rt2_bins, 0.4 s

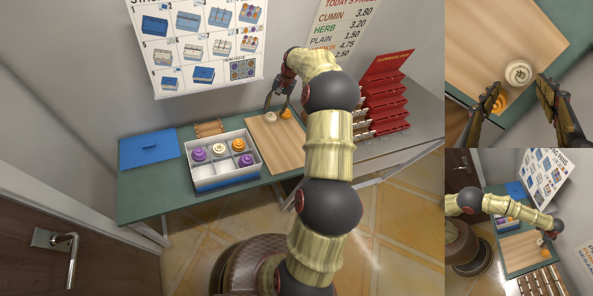R 769 -101 84, 3 6 -100, 50 86 7, 69. Base. Camera 53 188 771, 57 -2 -82, -3 -100 0

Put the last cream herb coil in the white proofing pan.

0 126 129 125 128 128 128 122 128 128 128
